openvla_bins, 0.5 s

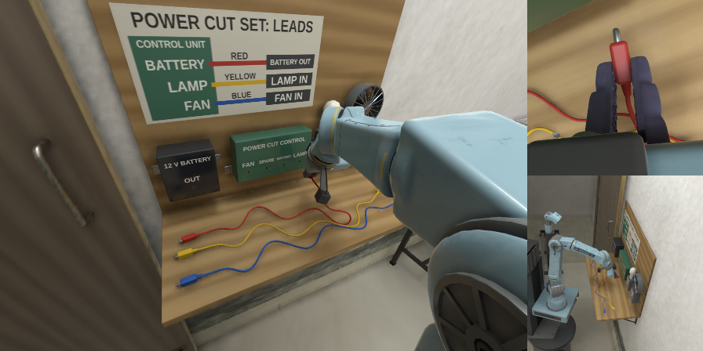R 120 -5 543, -11 39 92, 98 -11 17, 12. Base. Head 1 32. Camera 1258, 0 -85 -53

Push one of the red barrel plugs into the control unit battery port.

84 132 115 128 100 109 0 128 128 128 128 128
